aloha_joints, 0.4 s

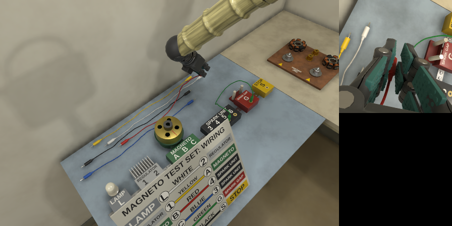R joints 121 27 17 87 -79 -65 -52, 812 -489 933, -5 -58 -81, -100 -3 8, 11. Torso joints 690. Camera 371 102 1626, 45 -38 -81, -71 -70 -7
[2.118, 0.475, 0.293, 1.523, -1.381, -1.138, -0.900, 0.10, 0.690]

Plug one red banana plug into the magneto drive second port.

[2.156, 0.641, 0.521, 1.624, -1.113, -1.086, -1.116, 0.00, 0.690]
